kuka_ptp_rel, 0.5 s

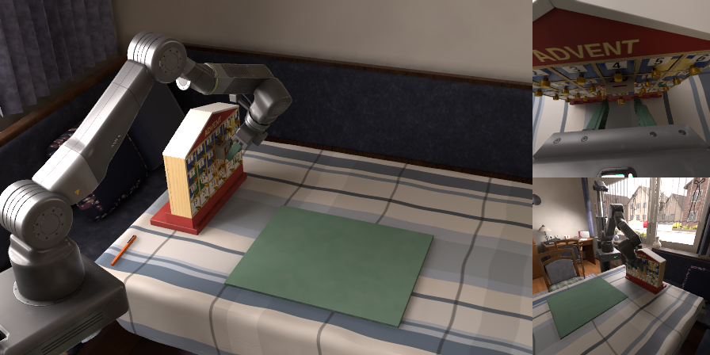R joints 0 64 45 33 85 -117, 696 70 172, -20 54 -82, 94 34 0, 45. Torso joints 499. Base. Camera -463 -1225 1134, 60 61 -52, 69 -72 -5

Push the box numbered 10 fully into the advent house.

PTP_REL {A1 0.03, A2 0.10, A3 -0.24, A4 -0.02, A5 0.24, A6 0.12}
GRIP(36.6)
